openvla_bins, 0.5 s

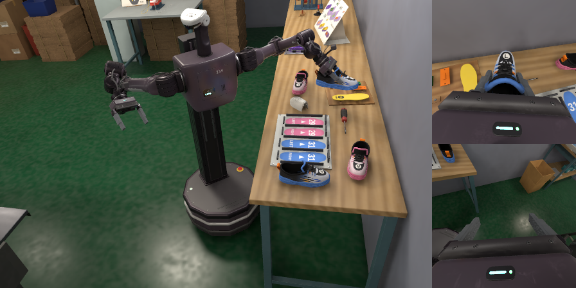R -351 -86 1481, 51 85 -15, -64 26 -72, 110. L 636 -329 1740, 74 68 3, -49 57 -66, 53. Base. Camera 1061, -12 -79 -60

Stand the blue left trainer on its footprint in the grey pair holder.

128 128 128 128 128 128 255 128 128 128 128 128 128 96 175 53 140
